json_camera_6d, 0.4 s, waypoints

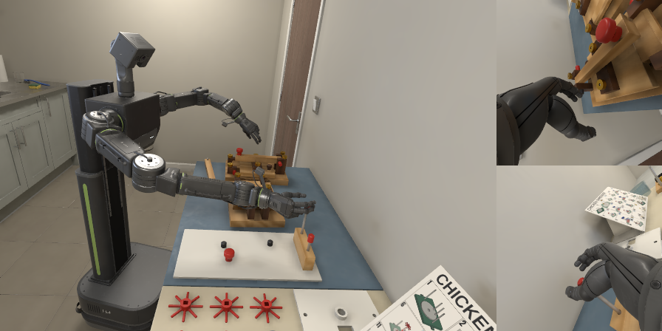R 181 106 849, 94 -5 34, 33 42 -85, 39, tips 12 14 104, 20 65 105, 5 65 105, -9 34 55, -18 33 50. L 30 -135 1438, 39 63 67, -60 -38 70, 59, tips 12 -3 104, 20 -74 105, 5 -75 106, -9 -34 55, -18 -33 50. Base. Camera 1469, 10 -91 -41
{"right": {"position": [0.181, 0.106, 0.849], "rotation": [0.097, -0.908, -0.409, 0.335, 0.417, -0.845], "gripper": 0.039, "thumb": [0.012, 0.014, 0.104], "index": [0.020, 0.065, 0.105], "middle": [0.005, 0.065, 0.105], "ring": [-0.009, 0.034, 0.055], "little": [-0.018, 0.033, 0.050]}, "left": {"position": [0.030, -0.135, 1.438], "rotation": [-0.696, 0.681, -0.229, -0.602, -0.380, 0.703], "gripper": 0.059, "thumb": [0.012, -0.003, 0.104], "index": [0.020, -0.074, 0.105], "middle": [0.005, -0.075, 0.106], "ring": [-0.009, -0.034, 0.055], "little": [-0.018, -0.033, 0.050]}, "base": [0.000, 0.000, 0.000]}

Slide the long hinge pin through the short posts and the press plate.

{"right": {"position": [0.180, 0.109, 0.849], "rotation": [0.098, -0.908, -0.408, 0.334, 0.417, -0.845], "gripper": 0.036, "thumb": [0.012, 0.016, 0.104], "index": [0.020, 0.062, 0.105], "middle": [0.005, 0.062, 0.105], "ring": [-0.009, 0.034, 0.055], "little": [-0.018, 0.033, 0.050]}, "left": {"position": [0.030, -0.135, 1.438], "rotation": [-0.696, 0.681, -0.228, -0.602, -0.380, 0.702], "gripper": 0.059, "thumb": [0.012, -0.002, 0.104], "index": [0.020, -0.074, 0.105], "middle": [0.005, -0.075, 0.106], "ring": [-0.009, -0.034, 0.055], "little": [-0.018, -0.033, 0.050]}, "base": [0.000, 0.000, 0.000]}
